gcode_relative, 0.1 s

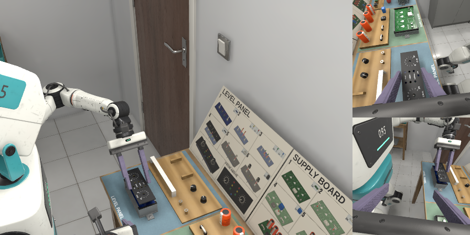R 264 -127 179, -4 79 -61, 100 5 0, 128. L 429 115 83, 5 -61 -79, -100 -9 0, 57. Camera 242 -866 1056, 26 77 -58, 94 -33 -2

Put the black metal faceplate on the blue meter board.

T2 G91 G1 X0.4 Y0.2 Z-1.2 A0.0 B0.0 C0.0 S47.6
